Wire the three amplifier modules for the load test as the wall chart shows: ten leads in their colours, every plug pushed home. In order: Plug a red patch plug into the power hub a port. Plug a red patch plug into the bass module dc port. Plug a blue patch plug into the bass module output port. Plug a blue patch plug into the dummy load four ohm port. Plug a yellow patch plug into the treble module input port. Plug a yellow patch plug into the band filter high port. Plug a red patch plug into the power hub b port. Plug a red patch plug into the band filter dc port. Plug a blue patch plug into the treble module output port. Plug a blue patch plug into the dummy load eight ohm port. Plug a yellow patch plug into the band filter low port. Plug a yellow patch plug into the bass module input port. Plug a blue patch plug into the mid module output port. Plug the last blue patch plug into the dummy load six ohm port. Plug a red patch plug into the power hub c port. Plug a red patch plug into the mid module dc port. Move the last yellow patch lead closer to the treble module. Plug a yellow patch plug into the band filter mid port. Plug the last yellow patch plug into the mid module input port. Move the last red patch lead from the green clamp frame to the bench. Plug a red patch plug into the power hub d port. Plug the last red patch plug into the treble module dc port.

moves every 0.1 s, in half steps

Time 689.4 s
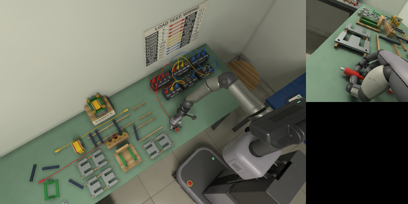C567 R539832344515587454407497464001t514528590i516546591m505536556r492534550e595736380

R504446522t500503499i499496498r500501498e506448496
R506444528i501496498m500501498e508448496
R506456524t501504498r500501499e506460496
Rr500501499e506476498
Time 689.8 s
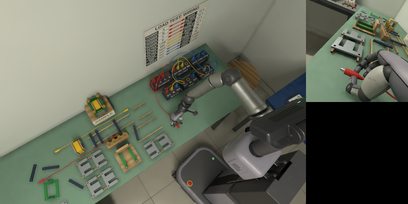C567 R540824348515587454407497464002t514527590i516547592m505537554r491535548e596728380

hold
hold
hold
hold
R502482510510500504500
